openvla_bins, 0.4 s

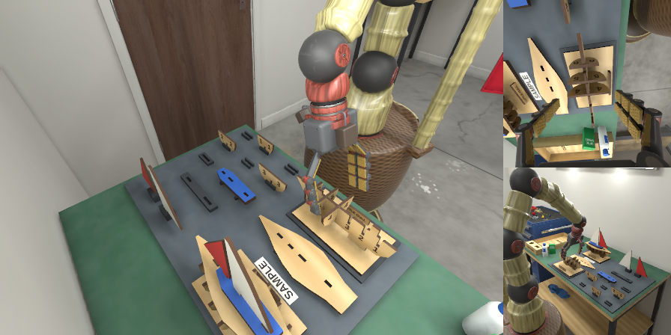R 180 60 570, 22 88 43, 84 -39 37, 112. Base. Camera 1361, -4 -73 -69

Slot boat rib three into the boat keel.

96 109 144 145 173 193 228 128 128 128
